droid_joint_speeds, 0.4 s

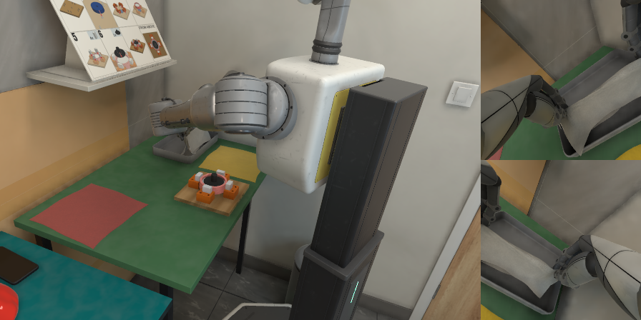R joints 42 44 -35 83 52 -61 11, 767 -315 113, 0 1 -100, 93 36 0, 0, tips 18 49 133, 27 60 135, 9 59 136, -11 47 60. L joints 69 3 -77 68 31 -89 102, 695 -128 100, 0 0 -100, -93 -37 0, 0, tips 19 -52 131, 26 -63 136, 6 -54 136, -12 -47 60. Torso joints 758. Base. Camera -330 735 696, 56 -69 -46, -74 -67 10

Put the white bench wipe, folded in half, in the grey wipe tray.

[0.12, -0.15, -0.06, -0.33, 0.01, 0.11, -0.13, 1.00, 0.000, 0.000, 0.000, 0.000, 0.000, 0.000, 0.000, 0.000, 0.000, 0.000, 0.000, 0.000, -0.01, -0.04, -0.03, -0.24, 0.00, 0.18, -0.08, 1.00, 0.000, 0.000, 0.000, 0.000, 0.000, 0.000, 0.000, 0.000, 0.000, 0.000, 0.000, 0.000, 0.000, 0.000, 0.000, 0.000]
